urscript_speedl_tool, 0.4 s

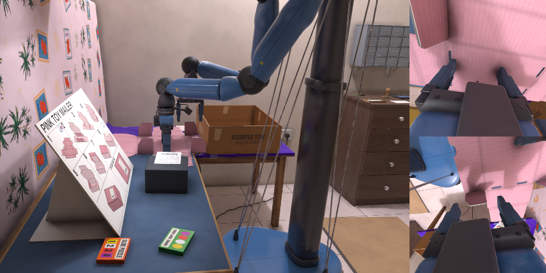R -53 379 1439, 0 100 0, -99 0 -17, 84. L -136 443 1271, 0 100 0, -16 0 99, 93. Base. Camera 467, 1 30 95, 100 -3 0

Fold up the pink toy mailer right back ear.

speedl(in_tool([0.002, 0.018, 0.097, -0.01, 0.00, 0.00]), a=5) # right
rq_move(27) # right
speedl(in_tool([0.000, 0.000, 0.007, 0.00, 0.00, 0.00]), a=5) # left
rq_move(1) # left
set_base([0.000, 0.000, 0.000])
